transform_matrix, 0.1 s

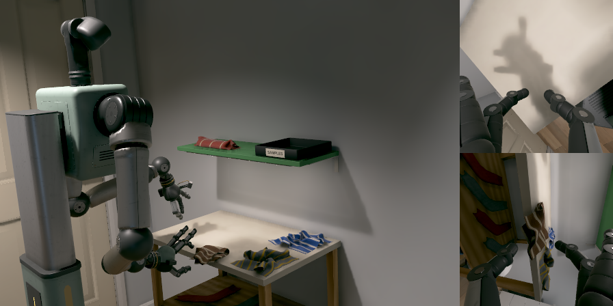R 352 -73 27, 96 3 -27, 27 0 96, 62, tips 0 -41 145, 23 103 129, 0 39 147, -23 101 130. L 519 188 103, 34 0 -94, -71 -65 -26, 25, tips 0 22 145, 23 -103 129, 0 -20 147, -23 -103 129. Base. Camera -614 -1416 701, 66 73 -18, 74 -67 -6
right matrix: -0.027 0.268 0.963 0.352 1.000 0.005 0.026 -0.073 0.002 0.963 -0.268 0.027; gripper: 0.062; thumb: 0.000 -0.041 0.145; index: 0.023 0.103 0.129; middle: 0.000 0.039 0.147; ring: -0.023 0.101 0.130
left matrix: 0.613 -0.712 0.342 0.519 -0.759 -0.652 0.002 0.188 0.221 -0.261 -0.940 0.103; gripper: 0.025; thumb: 0.000 0.022 0.145; index: 0.023 -0.103 0.129; middle: 0.000 -0.020 0.147; ring: -0.023 -0.103 0.129
base: 0.000 0.000 0.000

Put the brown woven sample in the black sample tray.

right matrix: -0.027 0.184 0.983 0.357 1.000 0.005 0.026 -0.073 0.000 0.983 -0.184 0.012; gripper: 0.063; thumb: 0.000 -0.041 0.146; ring: -0.023 0.103 0.129
left matrix: 0.613 -0.712 0.342 0.519 -0.758 -0.652 0.002 0.188 0.222 -0.261 -0.940 0.103; gripper: 0.024; thumb: 0.000 0.023 0.146; middle: 0.000 -0.020 0.146
